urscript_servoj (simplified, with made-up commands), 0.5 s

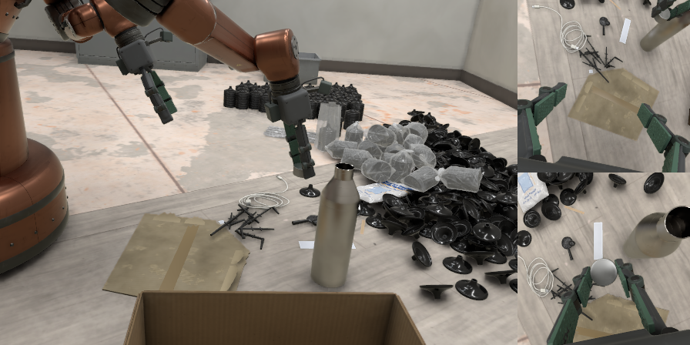R joints 37 59 -37 94 37 -59 56, 704 -442 242, 30 -8 -95, -24 -97 0, 44. L joints 53 12 -79 106 2 -83 72, 490 -179 308, 36 -31 -88, -45 -89 12, 124. Torso joints 17. Camera 100 -1151 609, 52 76 -39, 84 -54 6
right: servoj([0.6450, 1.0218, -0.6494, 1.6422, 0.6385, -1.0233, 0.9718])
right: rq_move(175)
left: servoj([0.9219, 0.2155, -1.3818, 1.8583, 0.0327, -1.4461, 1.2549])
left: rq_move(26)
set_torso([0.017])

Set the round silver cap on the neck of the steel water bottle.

right: servoj([0.6854, 1.3159, -0.6177, 1.6802, 1.1296, -0.8969, 0.2856])
right: rq_move(191)
left: servoj([1.0014, 0.1954, -1.4796, 1.4517, -0.4118, -0.6901, 1.2368])
